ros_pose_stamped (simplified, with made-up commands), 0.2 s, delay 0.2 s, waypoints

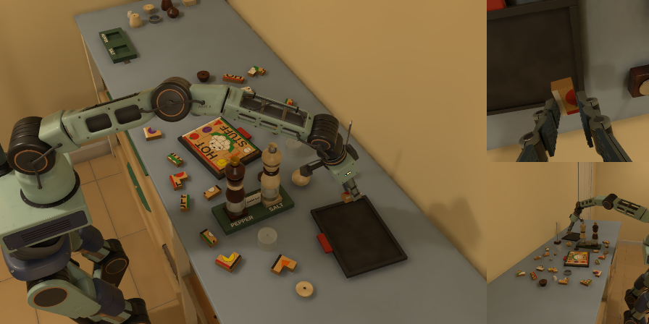R 763 -312 99, 43 -3 -90, 2 100 -2, 25. Base. Camera 104 -997 1135, 30 63 -72, 90 -44 0
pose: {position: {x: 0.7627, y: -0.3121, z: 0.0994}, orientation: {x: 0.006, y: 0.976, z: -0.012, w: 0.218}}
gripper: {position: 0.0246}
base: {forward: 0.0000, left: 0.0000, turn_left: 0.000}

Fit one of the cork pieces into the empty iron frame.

pose: {position: {x: 0.7675, y: -0.3389, z: 0.0934}, orientation: {x: 0.054, y: 0.971, z: -0.014, w: 0.231}}
gripper: {position: 0.0199}
base: {forward: 0.0002, left: 0.0004, turn_left: 0.000}
